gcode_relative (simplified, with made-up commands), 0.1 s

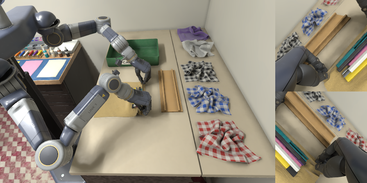R 566 -125 32, 3 1 -100, 97 25 3, 0, tips 15 40 125, 21 51 126, 3 48 125, -13 46 122, -28 49 109. L 567 71 31, 2 0 -100, -96 26 -2, 0, tips 17 -38 125, 22 -51 126, 8 -49 126, -13 -46 122, -28 -48 109. Base. Camera 602 -637 641, -7 71 -70, 100 4 -7

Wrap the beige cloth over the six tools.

T1 G91 G1 X-1.4 Y-0.6 Z3.0 A0.7 B-1.6 C0.2 S0.0
T2 G91 G1 X-2.3 Y-0.2 Z3.7 A-0.6 B-1.5 C-0.2 S0.0
